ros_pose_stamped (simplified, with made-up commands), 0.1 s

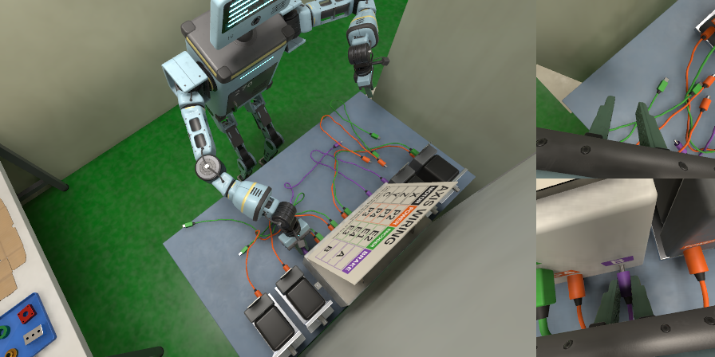R 743 -290 47, 50 0 -86, 0 -100 0, 16. L 448 378 172, 34 24 -91, 58 -82 0, 31. Base. Camera 894 -494 1198, -37 23 -90, 64 76 -7
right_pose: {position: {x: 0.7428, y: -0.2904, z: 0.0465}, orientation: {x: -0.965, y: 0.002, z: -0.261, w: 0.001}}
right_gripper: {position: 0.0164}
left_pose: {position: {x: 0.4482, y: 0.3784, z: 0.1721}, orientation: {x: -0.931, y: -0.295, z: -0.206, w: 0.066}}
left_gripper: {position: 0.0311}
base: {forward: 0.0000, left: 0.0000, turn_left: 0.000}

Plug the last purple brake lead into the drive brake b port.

right_pose: {position: {x: 0.7484, y: -0.2899, z: 0.0475}, orientation: {x: -0.964, y: 0.002, z: -0.266, w: 0.003}}
right_gripper: {position: 0.0004}
left_pose: {position: {x: 0.4483, y: 0.3785, z: 0.1717}, orientation: {x: -0.931, y: -0.295, z: -0.206, w: 0.066}}
